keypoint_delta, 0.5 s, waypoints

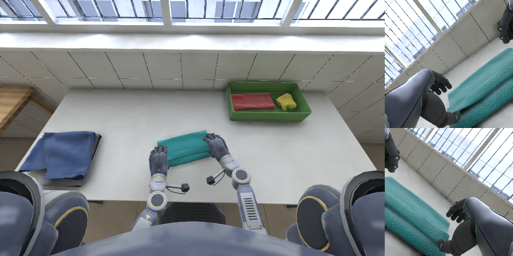R 78 651 303, -24 82 51, -34 -57 75, 52, tips 15 13 124, 21 80 125, 4 80 125, -12 81 121, -28 83 110. L -129 651 246, -6 83 56, 9 56 -82, 52, tips 15 -13 124, 21 -81 126, 4 -80 125, -13 -81 121, -27 -83 109. Base. Head 0 58. Camera 1487, 0 85 53, 100 0 0

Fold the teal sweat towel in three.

R495471520515510450510536464t500500500i500500500m500501500r500500500l500500500 L493469520515513446514536468t500500500i500500500m500500500r500500500l500500500 B500500500
